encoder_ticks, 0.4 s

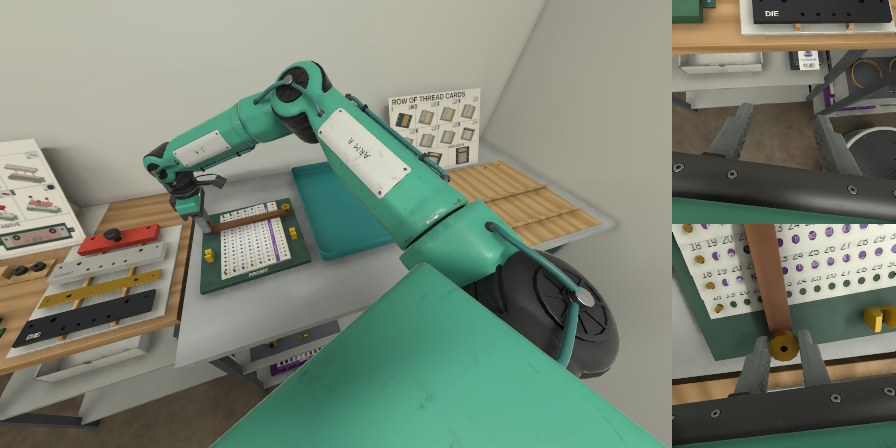R joints 106 6 -129 63 -56 66 154, 714 -41 858, -1 0 -100, -94 33 1, 27. L joints 64 101 -70 126 -81 45 -13, 467 433 932, 50 -35 -79, -57 -82 0, 60. Torso joints 553. Base. Head -39 46. Camera 116 -48 1344, 53 -44 -72, -63 -77 0
3249,2112,579,2767,1411,2803,3797,27,2772,3200,1257,3483,1121,2563,1904,60,553,0,0,2048,1601,2576

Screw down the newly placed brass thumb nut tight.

3228,2127,624,2766,1363,2828,3474,39,2772,3201,1257,3484,1121,2563,1904,60,553,0,0,2048,1601,2576
